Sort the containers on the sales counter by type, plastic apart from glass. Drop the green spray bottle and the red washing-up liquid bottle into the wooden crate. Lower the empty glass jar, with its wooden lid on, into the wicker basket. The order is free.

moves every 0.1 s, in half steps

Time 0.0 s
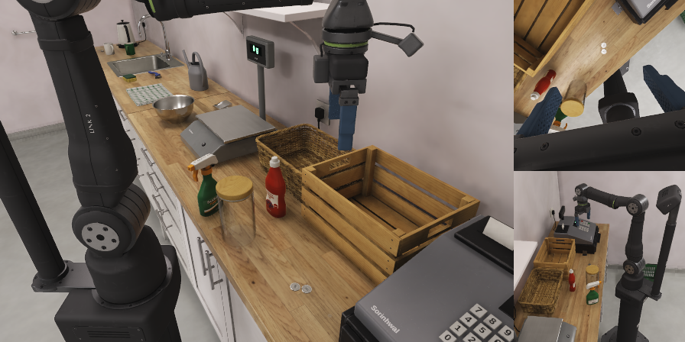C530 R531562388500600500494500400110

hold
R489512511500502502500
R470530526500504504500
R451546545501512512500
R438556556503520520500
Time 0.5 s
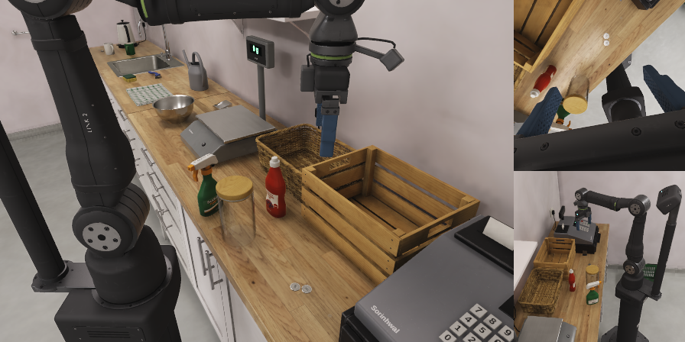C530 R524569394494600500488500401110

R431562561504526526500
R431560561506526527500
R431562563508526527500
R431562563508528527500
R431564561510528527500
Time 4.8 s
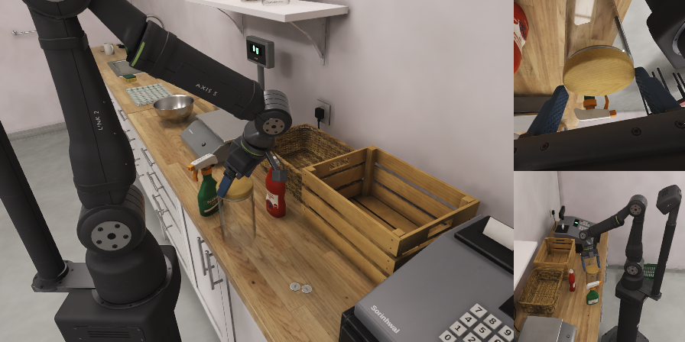C530 R480612433460587528443501418091

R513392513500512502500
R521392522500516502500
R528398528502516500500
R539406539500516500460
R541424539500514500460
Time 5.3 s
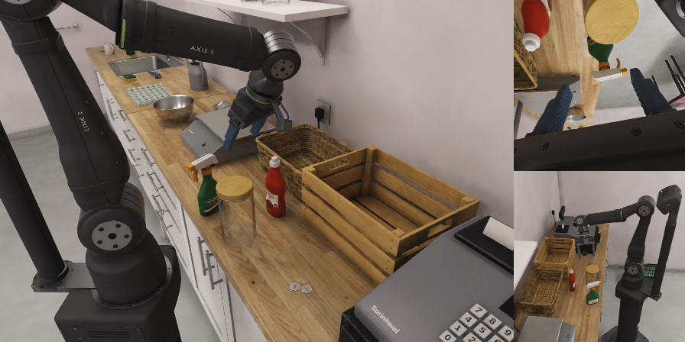C530 R486588439463587533434500425079

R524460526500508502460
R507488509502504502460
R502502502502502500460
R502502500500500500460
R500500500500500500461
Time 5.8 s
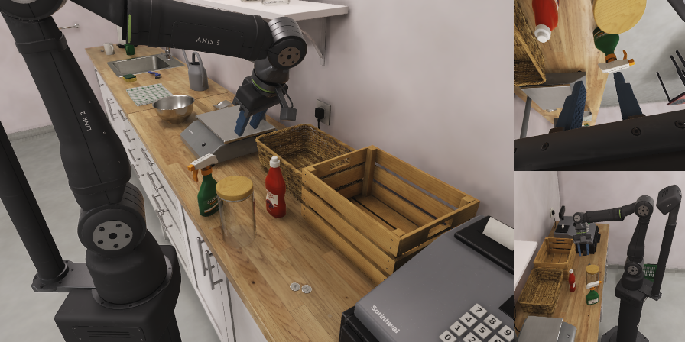C530 R489583442464587534431500427028

R500500500
hold
R500500500500500500540
R499510488500502500540
R498526468500506500540
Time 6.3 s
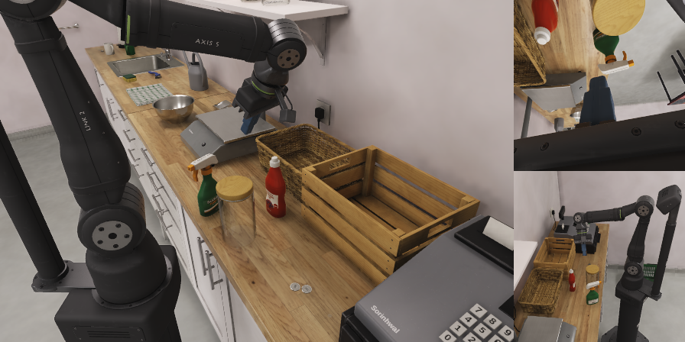C530 R489584441464587535431500428000

R496544446500514500540
R495556429500522500540
R495564427500526500540
R497570434500526500540
R496570450498522500540
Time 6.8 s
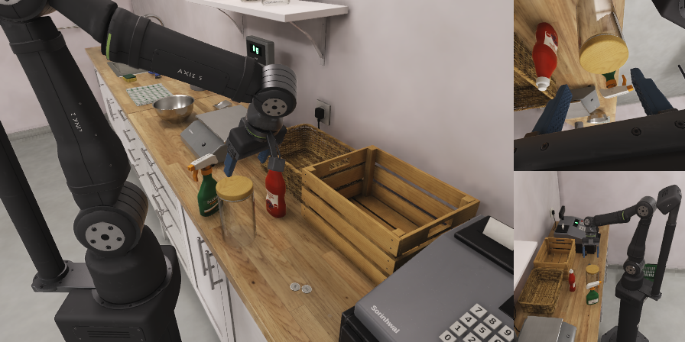C530 R488598425471586542419500442080

R494562468498514500530
R495542486498508500500
R498518496
hold
R500500500
hold
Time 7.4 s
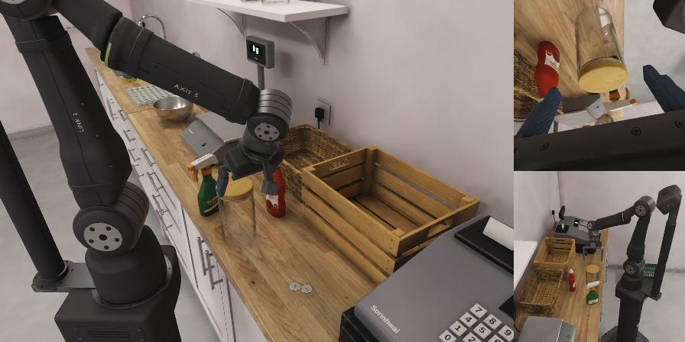C530 R487608421474586543415500448110

R496512506
R489532517
R482556529
R477572536
R477574536
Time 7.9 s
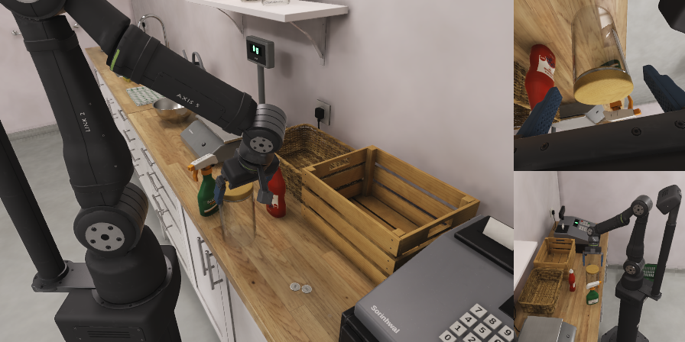C530 R484617426474587543415500448110

R479570535
R484556527
R488540521
R493524512
hold
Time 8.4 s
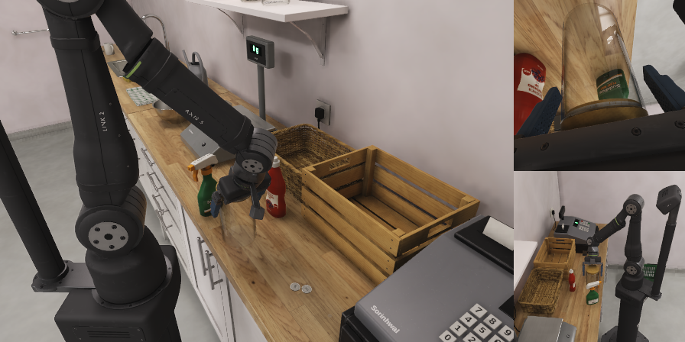C530 R480631433473587543415500448110

hold
R500498500500500498460
R500500500500500498460
R500500500500500500460
R500500500500500500460
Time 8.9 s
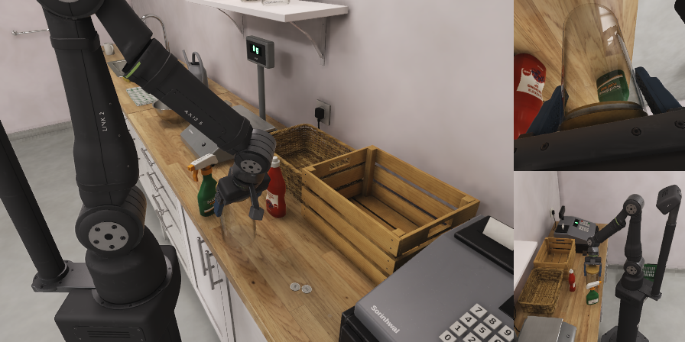C530 R480631433474587543415500448089

R500500500500500500490
R500500500500500500490
R500500500500500500490
hold
hold
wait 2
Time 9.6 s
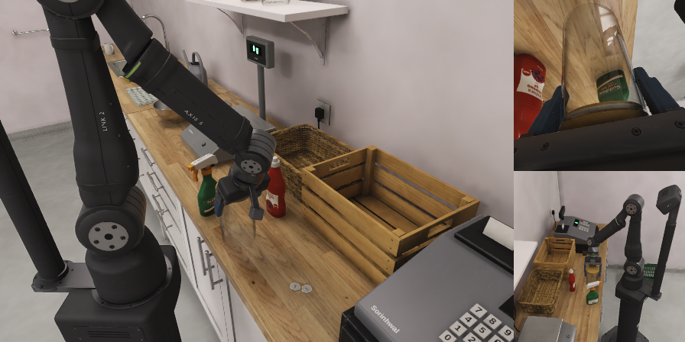C530 R480631433474587543415500448089

R500470500
R502438502
R516412503
R530400506
R537394509
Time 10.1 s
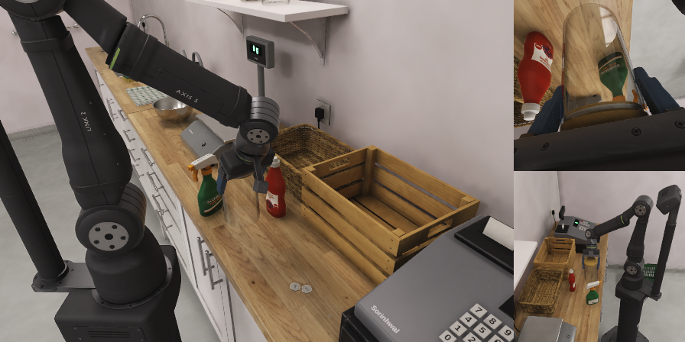C530 R484612433474587542415500448089

R537394511
R539396513
R539400517502500500500
R546404523
R554410528
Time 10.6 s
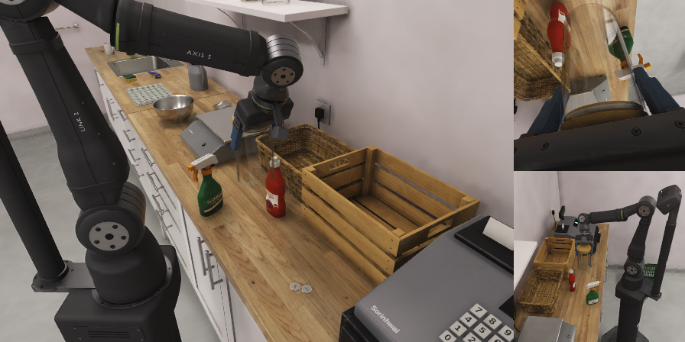C530 R493589437474587542415500448089

R565424539
R575438549
R580460560
R580480566
R579502574
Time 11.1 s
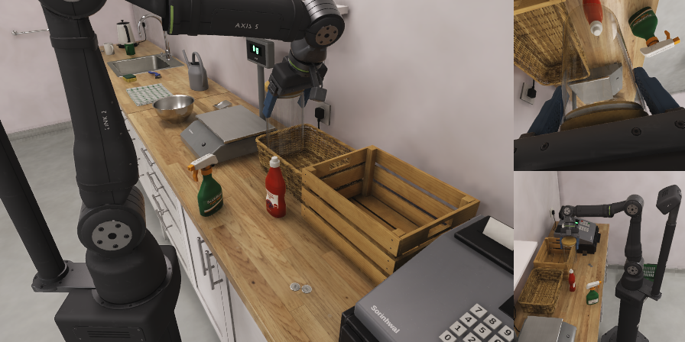C530 R514576452474587542415500448089

R575518578
R568528583
R562532585
R558536588
R554542588
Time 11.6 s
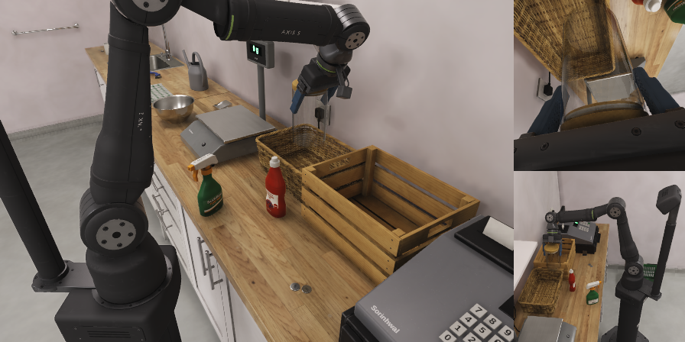C530 R531584474474587542415500448089

R544548581
R539556577
R526556556
R518552535
R507530513
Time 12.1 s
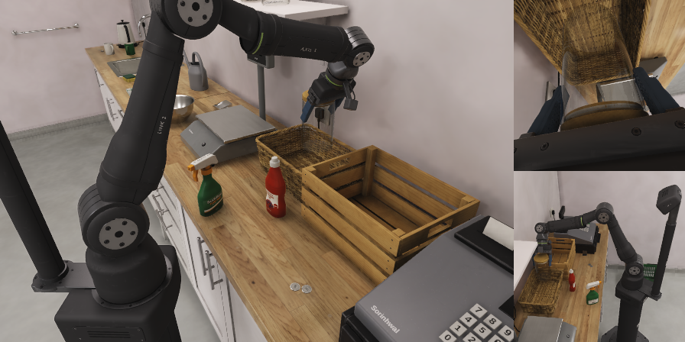C530 R538596488474587543415500448089

hold
hold
hold
R500528498
R500562500
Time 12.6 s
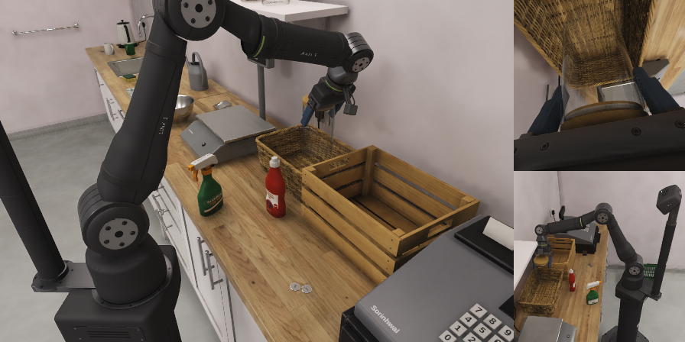C530 R538601489474587543415500448089

R500594500
R500602500
R500596498
R500584498
R500558498
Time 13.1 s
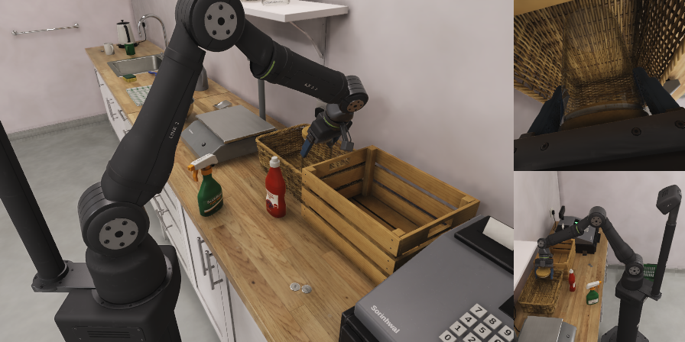C530 R538625489474587543415500448089

R500540500500500500521
R500518500
hold
hold
hold
hold
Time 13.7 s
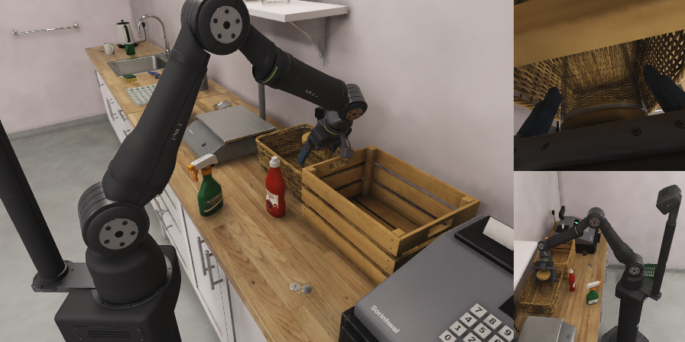C530 R538629489474587543415501448110

R498472500
R498438500
R500408500
R496398496498500500460
R476404476490500495460
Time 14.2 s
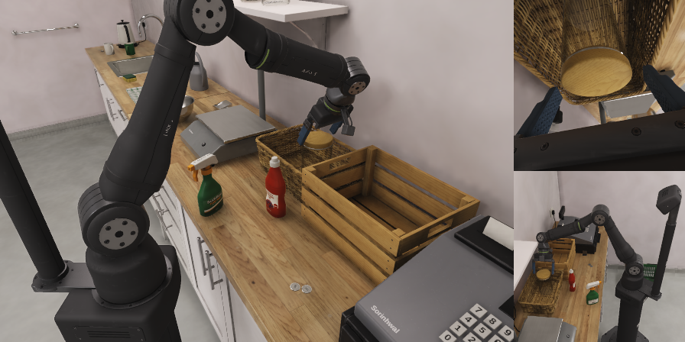C530 R537610488475587542415500448110

R453420455481500489460
R436442437475500484500
R425458428469500482500
R423472424467500482461
R419478422467500482500
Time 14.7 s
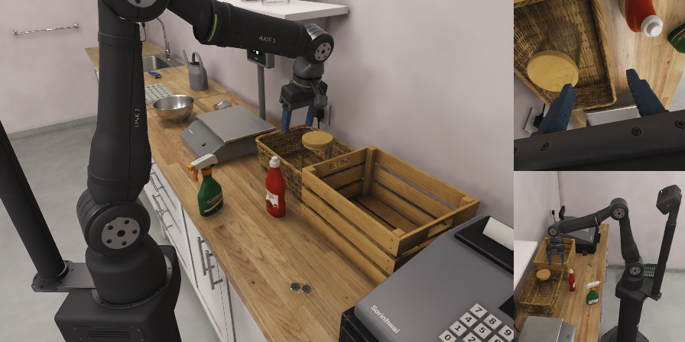C530 R520598471489597520414501448070

R421494420467500482500
R425510426469500484500
R448532448477498488500
R468544470486500493500
R489534487494500498500
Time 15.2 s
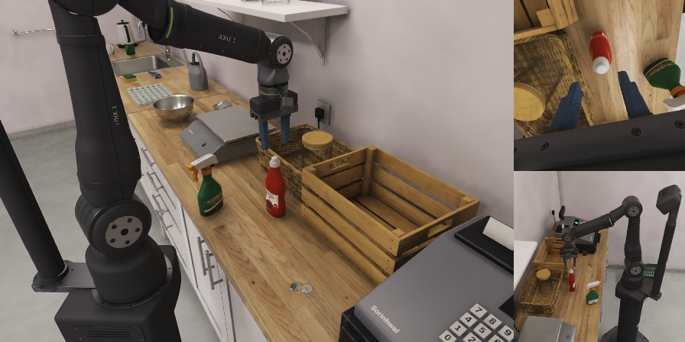C530 R506603457500600501415501448050

hold
hold
hold
hold
R500522500500500500497
R500542500
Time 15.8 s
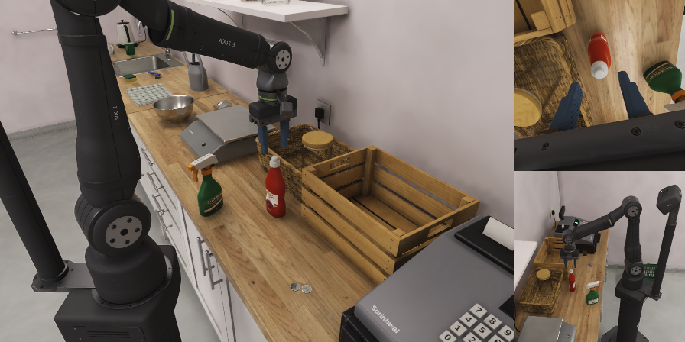C530 R506607457500600500415500448049

R500556500
R500556500500500500497
R500546500
R500534500500500500497
R500516500
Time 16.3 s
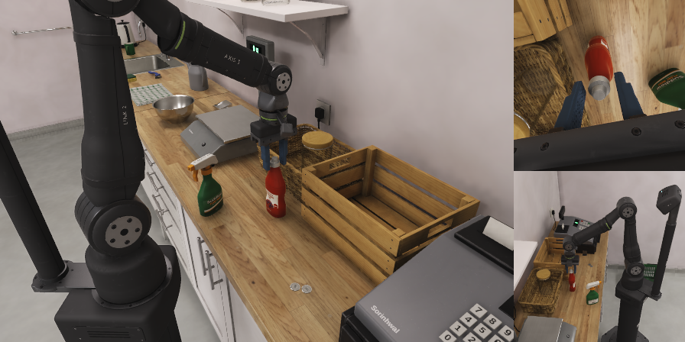C530 R506618457500600500415500448041

R500506500500500500497
hold
R500500500500500500497
hold
R500500500500500500497
